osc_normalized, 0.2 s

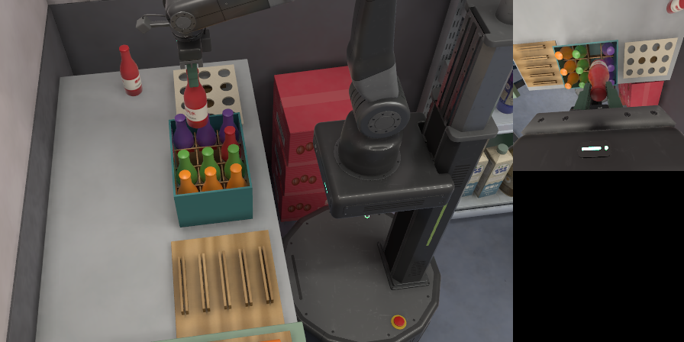R 467 -86 342, 0 0 -100, 1 -100 0, 27. Base. Camera 453 873 1238, -8 -60 -79, -99 14 0

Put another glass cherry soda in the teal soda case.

[-0.068, 0.062, -0.189, 0.000, 0.000, 0.000, 0.99, 0.000, 0.000, 0.000]
